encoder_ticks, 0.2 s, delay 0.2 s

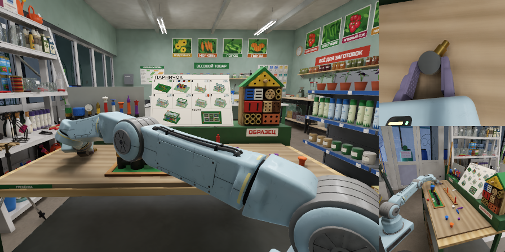R joints -9 75 1 27 -68 57 -124, 902 19 30, 64 -50 -58, -60 -80 2, 38. Torso joints 448. Base. Camera 42 324 288, 67 -72 -18, -73 -69 0
1947,2899,2060,2353,1270,2695,635,38,448,0,0,2048

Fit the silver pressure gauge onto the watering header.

1932,2820,2040,2491,1255,2657,716,28,448,0,0,2048
